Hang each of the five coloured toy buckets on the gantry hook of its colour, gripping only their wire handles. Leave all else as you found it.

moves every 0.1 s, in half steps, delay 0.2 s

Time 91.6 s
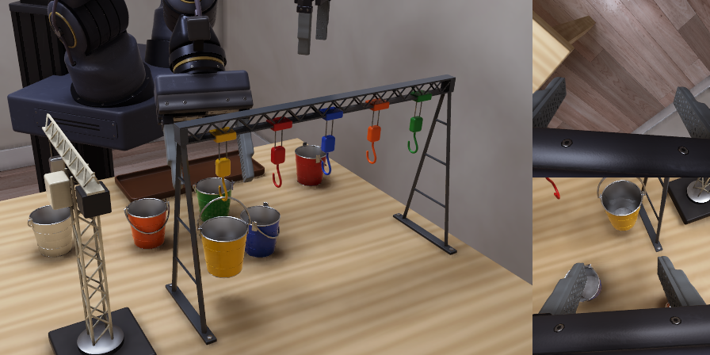C527 R486583410516577438403500476071e432487485 L522572528500600500533500594110e489487595

R492514580530504506500
R493514571527504507500
R495510558523502506500
R496506543518500504500
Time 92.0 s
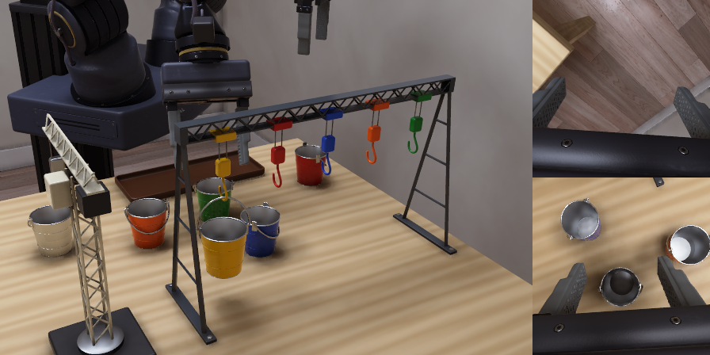C527 R484586428509590457402500479071e427485487 L522572528500600500533500594110e489487595

R498504525
hold
hold
hold
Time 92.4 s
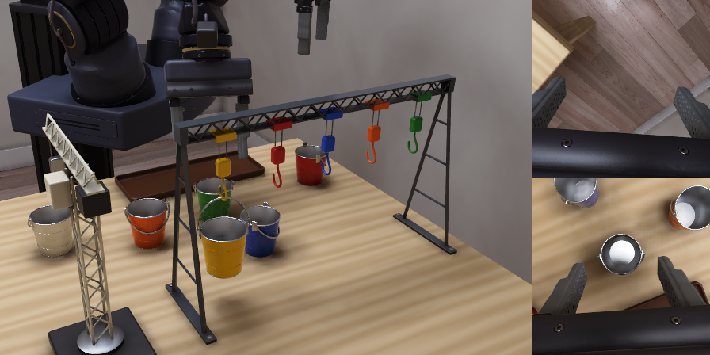C527 R483588435507594466402500479071e426484487 L522572528500600500533500594110e489487594

R499512496
R499526489503500499500
R500534487
R501532490
R502524494
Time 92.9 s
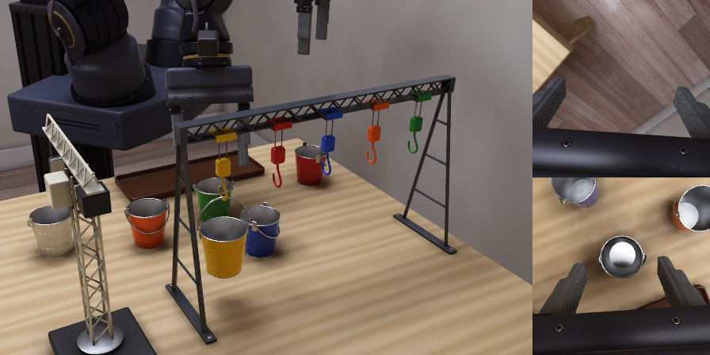C527 R484591434507594467402500479071e428485486 L522572528500600500533500594110e489487595

R499516496
hold
R499500502
R499498502500500500482
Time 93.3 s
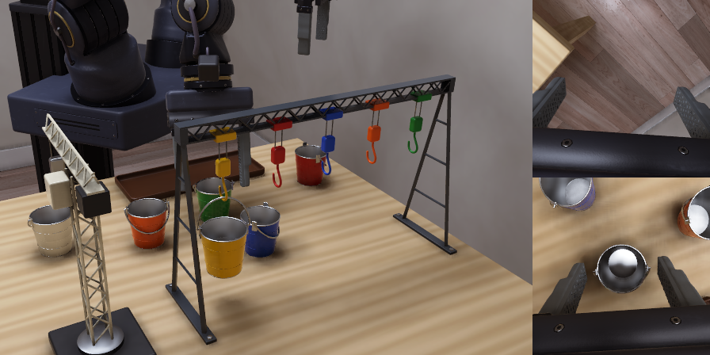C527 R484597432507594467402500479071e432488483 L522572528500600500533500594110e489487595

hold
hold
hold
hold
